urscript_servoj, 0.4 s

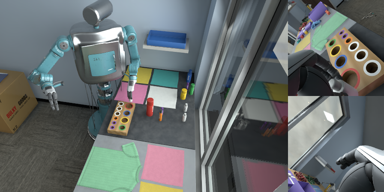R joints 14 50 2 122 26 -40 29, 558 -350 383, 74 6 -67, 66 6 74, 96, tips 15 -12 123, 21 106 124, 4 106 125. L joints -11 15 -16 137 11 -79 -2, 324 150 109, 0 1 -100, -90 44 0, 21, tips 15 -27 125, 21 -63 126, 4 -61 125. Torso joints 356. Base. Camera 1444 -196 1193, -68 28 -68, 36 93 2
servoj([0.2512, 0.8683, 0.0408, 2.1304, 0.4510, -0.7042, 0.5006]) # right
rq_move(0) # right
set_thumb([0.015, -0.012, 0.123]) # right
set_index([0.021, 0.106, 0.124]) # right
set_middle([0.004, 0.106, 0.125]) # right
servoj([-0.2000, 0.2549, -0.2725, 2.3879, 0.1938, -1.3870, -0.0390]) # left
rq_move(200) # left
set_thumb([0.015, -0.027, 0.125]) # left
set_index([0.021, -0.063, 0.126]) # left
set_middle([0.004, -0.061, 0.125]) # left
set_torso([0.356])
set_base([0.000, 0.000, 0.0000])

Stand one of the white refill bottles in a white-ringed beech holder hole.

servoj([0.2507, 0.8687, 0.0411, 2.1297, 0.4519, -0.7029, 0.5004]) # right
servoj([-0.1262, 0.2379, -0.4295, 2.3407, 0.2179, -1.4018, -0.1226]) # left
rq_move(239) # left
set_thumb([0.017, -0.041, 0.122]) # left
set_index([0.020, -0.051, 0.122]) # left
set_middle([0.004, -0.059, 0.124]) # left
